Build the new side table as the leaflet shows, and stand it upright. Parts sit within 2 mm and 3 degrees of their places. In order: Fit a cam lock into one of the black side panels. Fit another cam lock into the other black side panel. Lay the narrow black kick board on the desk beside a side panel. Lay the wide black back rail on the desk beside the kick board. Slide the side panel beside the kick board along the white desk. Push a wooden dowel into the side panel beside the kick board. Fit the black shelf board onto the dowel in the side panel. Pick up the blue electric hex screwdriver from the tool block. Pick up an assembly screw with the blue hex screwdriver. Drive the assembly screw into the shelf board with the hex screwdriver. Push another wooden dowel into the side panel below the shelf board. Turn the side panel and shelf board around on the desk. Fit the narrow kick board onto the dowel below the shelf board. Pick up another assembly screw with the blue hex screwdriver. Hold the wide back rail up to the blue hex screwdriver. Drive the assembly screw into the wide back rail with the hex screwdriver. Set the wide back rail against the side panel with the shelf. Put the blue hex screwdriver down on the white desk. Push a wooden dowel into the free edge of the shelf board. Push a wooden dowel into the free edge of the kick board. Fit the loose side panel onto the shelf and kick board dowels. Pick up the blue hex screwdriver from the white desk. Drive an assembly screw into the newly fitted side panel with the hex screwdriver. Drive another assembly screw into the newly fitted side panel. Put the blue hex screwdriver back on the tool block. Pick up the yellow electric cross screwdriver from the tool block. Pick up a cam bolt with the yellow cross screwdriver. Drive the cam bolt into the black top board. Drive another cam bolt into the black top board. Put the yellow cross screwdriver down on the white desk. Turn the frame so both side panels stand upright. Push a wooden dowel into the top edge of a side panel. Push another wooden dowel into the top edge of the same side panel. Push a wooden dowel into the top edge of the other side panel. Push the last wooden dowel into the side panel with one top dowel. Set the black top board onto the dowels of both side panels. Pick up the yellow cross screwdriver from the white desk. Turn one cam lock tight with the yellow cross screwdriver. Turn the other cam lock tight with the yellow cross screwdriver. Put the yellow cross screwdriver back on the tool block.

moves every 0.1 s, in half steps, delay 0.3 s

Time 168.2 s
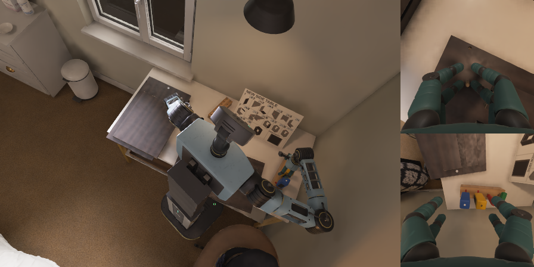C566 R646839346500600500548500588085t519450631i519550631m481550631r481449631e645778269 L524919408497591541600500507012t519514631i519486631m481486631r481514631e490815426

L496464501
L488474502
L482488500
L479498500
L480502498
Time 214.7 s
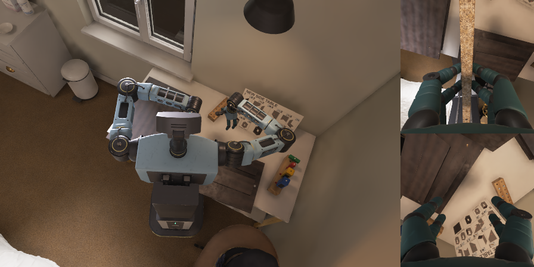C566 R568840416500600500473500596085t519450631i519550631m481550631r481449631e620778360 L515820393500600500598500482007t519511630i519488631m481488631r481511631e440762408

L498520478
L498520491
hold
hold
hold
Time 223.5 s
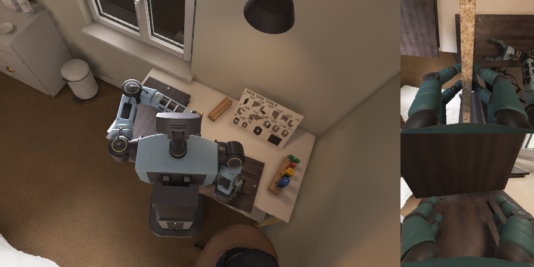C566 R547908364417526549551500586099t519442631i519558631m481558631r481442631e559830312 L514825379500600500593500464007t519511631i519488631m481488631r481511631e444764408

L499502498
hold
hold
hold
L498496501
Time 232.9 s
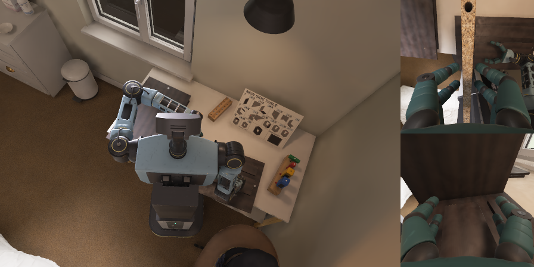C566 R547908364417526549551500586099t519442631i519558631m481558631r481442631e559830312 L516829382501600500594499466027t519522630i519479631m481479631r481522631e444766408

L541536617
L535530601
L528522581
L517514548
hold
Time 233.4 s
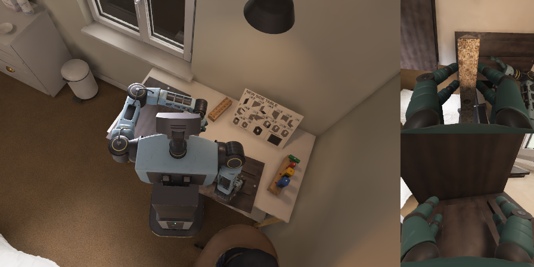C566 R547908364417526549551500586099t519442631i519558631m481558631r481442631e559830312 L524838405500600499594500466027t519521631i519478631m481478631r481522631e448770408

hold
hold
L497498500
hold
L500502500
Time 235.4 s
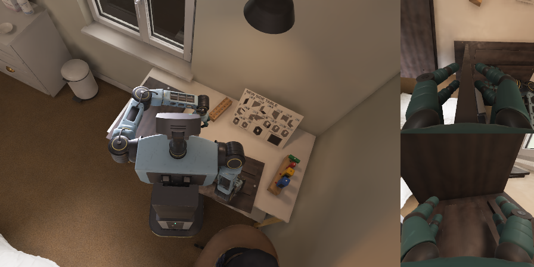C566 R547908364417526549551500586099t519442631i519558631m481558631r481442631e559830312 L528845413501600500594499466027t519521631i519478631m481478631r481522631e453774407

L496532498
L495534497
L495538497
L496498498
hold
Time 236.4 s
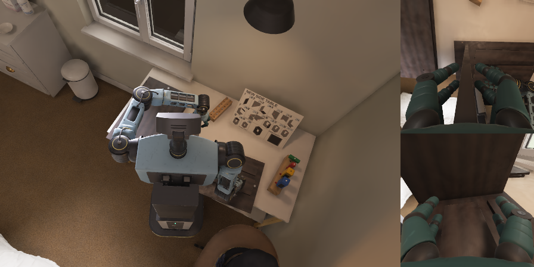C566 R547908364417526549551500586099t519442631i519558631m481558631r481442631e559830312 L528845414500600500594499466027t519521631i519478631m481478631r481522631e453775406

L494456492
L495424494
L495404494
L496394495
L498396494
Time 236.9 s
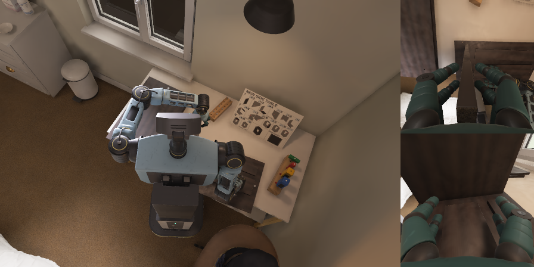C566 R547908364417526549551500586099t519442631i519558631m481558631r481442631e559830312 L528841413501600500594499466027t519521631i519478631m481478631r481522631e452773407

L498408494
L496428495
L496454495
hold
hold
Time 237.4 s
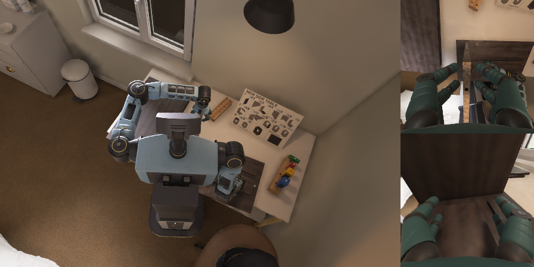C566 R547908364417526549551500586099t519442631i519558631m481558631r481442631e559830312 L528821413501600501594499466027t519521631i519478631m481478631r481522631e451764408

L499498498
hold
hold
R505492506503494495500t500512500i500489500m500489500r500512500
R512484514505488488500
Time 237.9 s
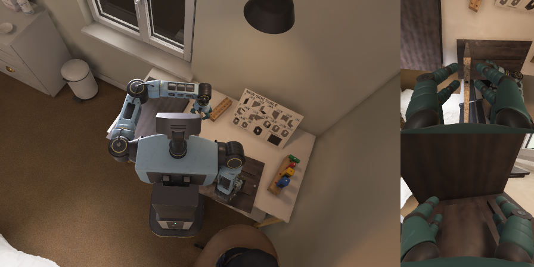C566 R547908364417526549551500586099t519442631i519558631m481558631r481442631e559830312 L527817412501600500594499466027t519521631i519478631m481478631r481522631e451761407

R522472526509480479500t500512500i500489500m500489500r500511500
R530464532511474475500t500512500i500489500m500489500r500511500
R539458538512468471500t500512500i500489500m500489500r500511500
R543452539514466470500t500505500i500489500m500489500r500511500
R552448540513464468500t500505500i500496500m500496500r500504500
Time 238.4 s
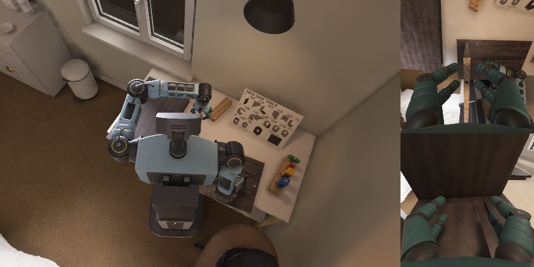C566 R550905366416531544544494589075t519456631i519547631m481547631r481454631e559829311 L527817412501600500594499466027t519521631i519478631m481478631r481522631e451761407

R555446540513464468500i500495500m500495500r500505500
R561446538511464470500t500505499i500493499m500493499r500507499
R564444535511464470500t500516496i500475494m500475494r500525494e554496518
R567444533511462470500t500505500i500492499m500492499r500508499
R571442532510462471500t500495501i500505501m500505501r500494501
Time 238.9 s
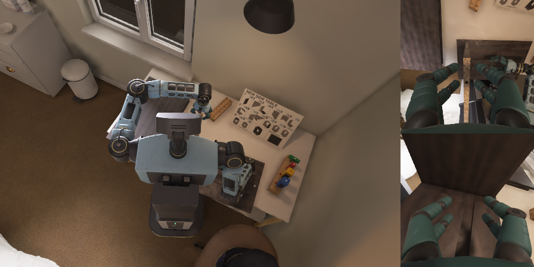C566 R560896374415546526518479596053t519466631i519536632m481536631r481465631e566828309 L528817412501600500594499466027t519521631i519478631m481478631r481522631e451761407

R576444528511462473500
R580444524511462473500e581478528
R582444520511460473500e596464524
R582444514509460474500e605450522
R583446509509458474500e602444522
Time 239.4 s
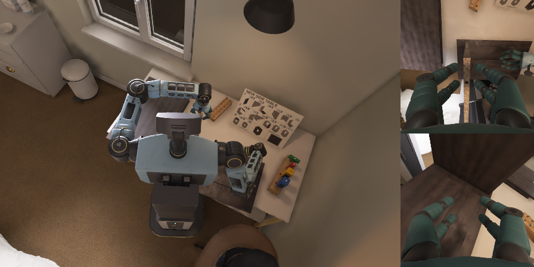C566 R575885381422562508487471595047t519468631i519531631m481531631r481469631e579826313 L528817413501600500594499466027t519521631i519478631m481478631r481522631e451761407

R585448505511460475500e596436521
R584450500512458477500e586434519
R584452495512458477500e581426516
R585454489512458477500e566432513
R585456483514458476500
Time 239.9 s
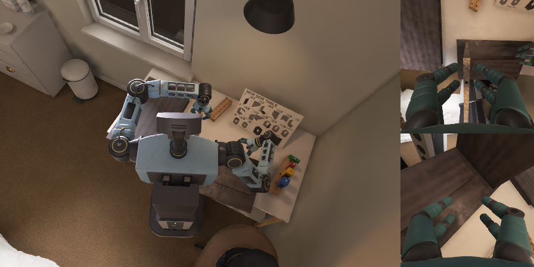C566 R593874383435576492455470584049t519467631i519533631m481533631r481467631e598817318 L528817412501600500594499466027t519521631i519478631m481478631r481522631e450761408

R584458479515458477500
R583460475515458477500
R582464467513458478500
R583466462513458478500
R582470455515458480500
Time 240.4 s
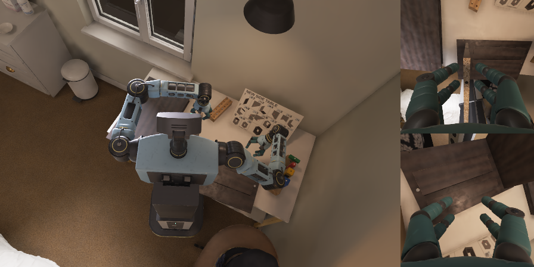C566 R611866381452586483428472564050t519467631i519533631m481533631r481467631e611804319 L528817412501600500594499466027t519521631i519478631m481478631r481522631e450761408

R580472449516458479500
R578476440517458480500
R577480433517458480500e480494449
R576484426517458480500e472498442
R577488417519458479500e468498440
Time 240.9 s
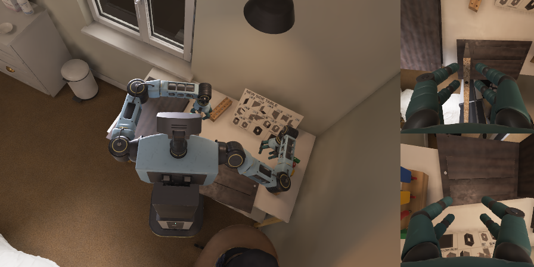C566 R629859373470594482410478537050t519467631i519533631m481533631r481467631e614796314 L528817413501600500594499466027t519521631i519478631m481478631r481522631e450761408

R575492409519458479500e459504438
R574496399519458479500e449514439
R571500388517460480500e438528445
R565504385517462483500e436536455
R555512394514468486500e442536468
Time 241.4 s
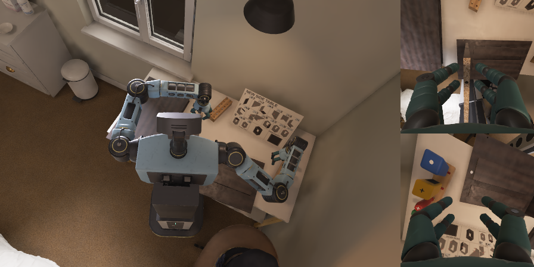C566 R645857358487599490401488505050t519467631i519533631m481533631r481467631e609795302 L528817412501600500594499466027t519521631i519478631m481478631r481522631e450761408

R542518413511476488500e457524476
R523532444506486492500e471516488
R510540468
R501534486500498497500
hold
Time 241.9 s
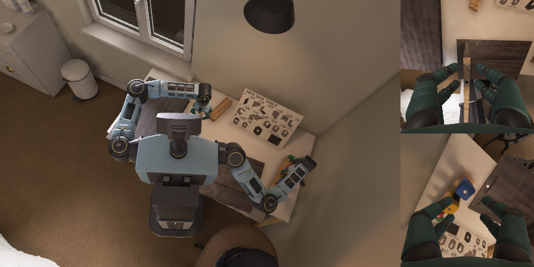C566 R658858338498600500402498481050t519467631i519533631m481533631r481467631e598801294 L527817412501600500594499466027t519521631i519478631m481478631r481522631e450761408

hold
hold
hold
R497514497
R497530497502502499500
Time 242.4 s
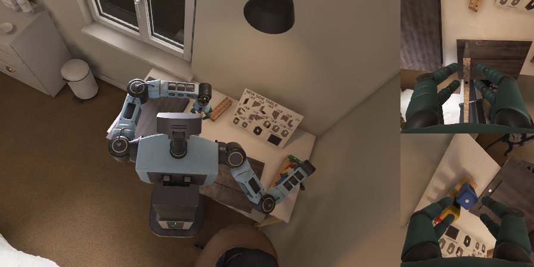C566 R659863336500600500402500479050t519467631i519533631m481533631r481467631e596803293 L528817413501600500594499466027t519521631i519478631m481478631r481522631e450761408

R499540496
R499540496
R499534496
R497530497
R496526498
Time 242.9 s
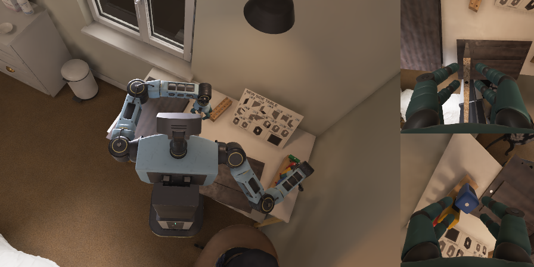C566 R659868336500600500402500480050t519467631i519533631m481533631r481467631e595804293 L528817412501600500594499466027t519521631i519478631m481478631r481522631e450761408

R496524498
R497516500
R499508498
hold
R497500497
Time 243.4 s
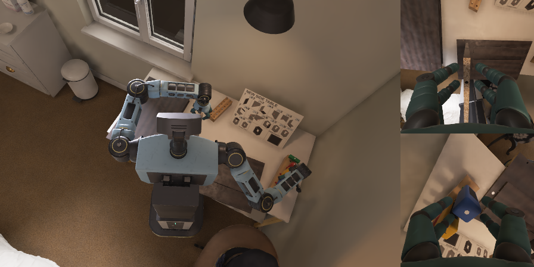C566 R659874336500600501402500480050t519467631i519533631m481533631r481467631e595805295 L528817412501600500594499466027t519521631i519478631m481478631r481522631e450761408

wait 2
Rt500505500i500495500m500495500r500505500
hold
Rt500505500i500495500m500495500r500505500
Rt500505500i500494500m500495500r500505500
Rt500505500i500494500m500495500r500505500
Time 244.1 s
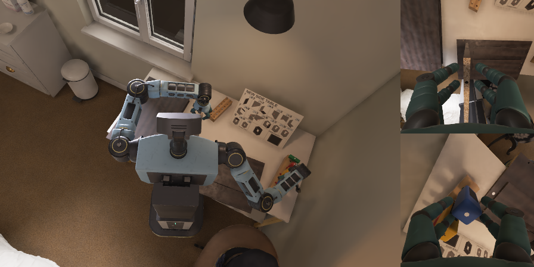C566 R659875336500600500402500480045t519469631i519531631m481531631r481469631e595806295 L528817412501600500594499466027t519521631i519478631m481478631r481522631e450761408

Rt500505500i500494500m500495500r500505500
Rt500504500i500494500m500494500r500506500
Rt500504500i500494500m500495500r500505500
Rt500504500i500494500m500495500r500506500
Rt500504501i500494500m500499500r500500499
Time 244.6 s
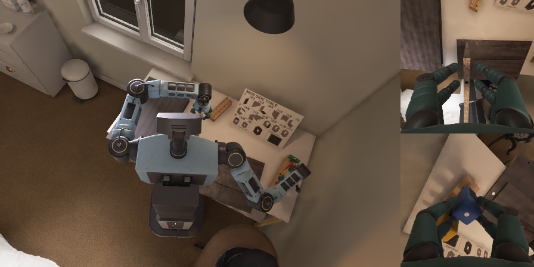C566 R659875336500600500402500480029t519477631i519523631m481524631r481476631e595806295 L528817412501600500594499466027t519521631i519478631m481478631r481522631e450761408

Rt500507498i500488496m500488496r500513496
Rt500522489i500465480m500464481r500536481
Rt500529483i500457470m500456471r500545471
Rt499527485i500459471m500458472r500543472
Rt499525487
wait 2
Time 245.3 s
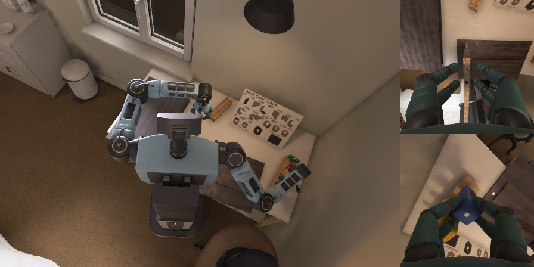C566 R659876336500600500402500480017t520483630i519516631m481518631r481481631e595806295 L528817412501600500594500466027t519521631i519478631m481478631r481522631e450761408

hold
hold
R499494498
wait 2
R499484498499502498500
R499472498
R499460498
R497454497
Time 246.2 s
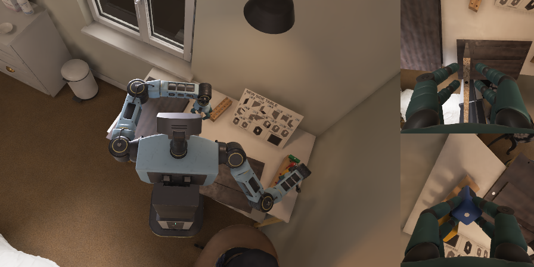C566 R659875336500600501402500480016t520484629i519516631m481518631r481481631e595806295 L528817412501600500594499466027t519521631i519478631m481478631r481522631e450761408

R497444497t499528484i500456465m500455467r500545467
R497434497t499531481i500453459m500452461r500549461
R499426498t498534477i500451453m500450455r500551455
R499424498e508486494
R499428498
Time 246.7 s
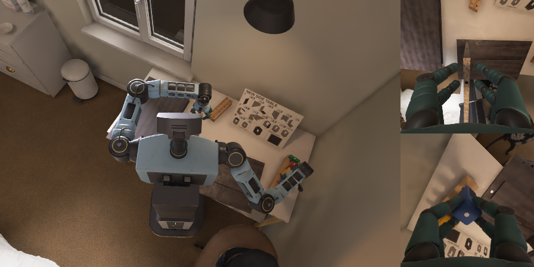C566 R659867336500600500402500481016t520484629i519516631m481517630r481481630e595804293 L528817413501600500594500466027t519521631i519478631m481478631r481522631e450761408

R497436497
R496454498
R496474498
hold
hold
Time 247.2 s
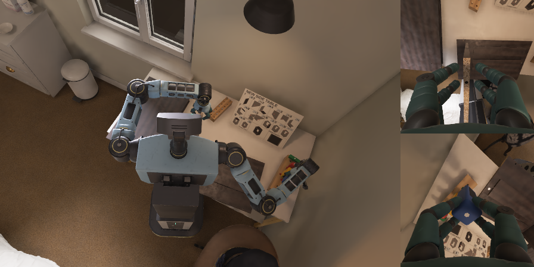C566 R659853336501600500402501481015t519484629i519515630m481517630r481481630e596800291 L528817412501600500594500466027t519521631i519478631m481478631r481522631e450761408

hold
hold
hold
R496498498
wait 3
R478494511500492500500 L479490500501502492500t500506500i500495500m500495500r500505500
R454490526499484498500 L461480504501502483500t500518500i500483500m500483500r500517500
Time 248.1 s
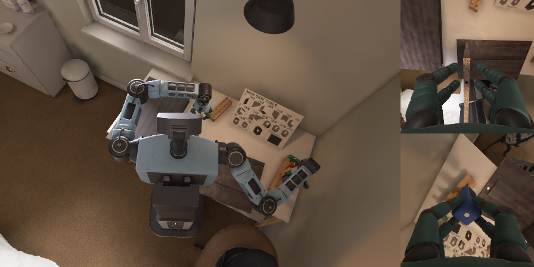C566 R659852336500600500402500481015t519484629i519515630m481517630r481481630e596800291 L528817412501600500594499466027t519521631i519478631m481478631r481522631e450761408

R426486546499472498500 L435466507502502472500
R405482561499464498500 L418458511500502463500i500488500
R393482572500458500500 L407452513501502457500
R390482577500454500500 L404452513501502455500
R392484580498452501500 L408452515500500453500
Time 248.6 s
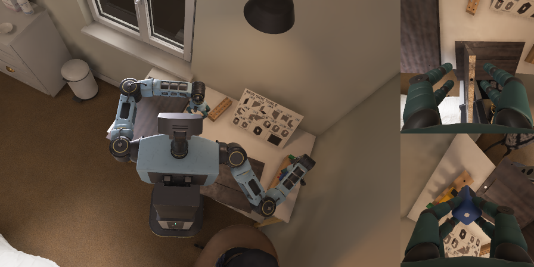C566 R652851340501600499404501471015t519484629i519515630m481517630r481481630e594800290 L522814413511599501593490465056t519537632i519465631m481465631r481536631e442761408

R398486580498452501500 L413452515500498453500
R405488580500450503500 L418452517500498453500
R409488579501450502500 L419454518501496452500
R415488576501450502500 L423456520501494452500
R420488575500450500500 L426456520500492450500
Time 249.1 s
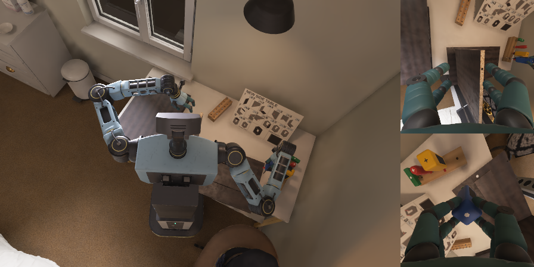C566 R631848357502600498418501442015t519484629i519516630m481517630r481481630e594800289 L504804417542591502585461464062t519539631i519461631m481462631r481539631e410765402

R424490574498450501500 L430456522499492452500
R430492575498450501500 L434458524499490452500
R434492574498452501500 L438460526500488453500
R438492573500452500500 L444462526500486453500
R441494570501450502500 L448462528500484453500
